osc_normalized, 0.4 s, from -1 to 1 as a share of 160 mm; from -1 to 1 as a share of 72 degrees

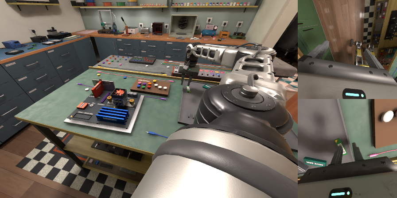R 244 -698 63, 0 0 -100, 96 28 0, 31. L 380 384 317, 0 0 -100, 0 -100 0, 110. Base. Head -55 40. Camera 89 -70 436, 44 -63 -64, -82 -57 0

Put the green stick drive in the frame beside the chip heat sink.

[-0.105, -0.139, -0.086, 0.001, -0.007, 0.105, 0.44, 0.000, 0.000, 0.000, 0.000, 0.000, 0.000, -1.00, 0.000, 0.000, 0.000, 0.000, 0.000]
